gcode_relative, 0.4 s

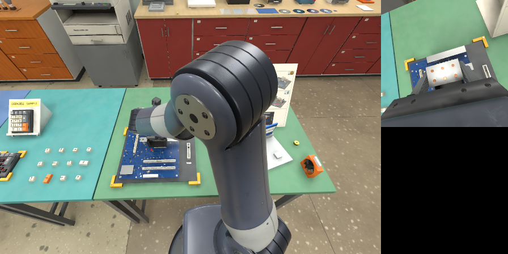R 448 293 124, 54 1 -84, 2 -100 0, 70. Base. Head 0 52. Camera 16 155 688, 62 0 -79, 0 -100 0

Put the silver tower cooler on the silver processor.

G91 G1 X-0.1 Y0.6 Z-7.6 A-0.1 B0.6 C0.0 S59.8
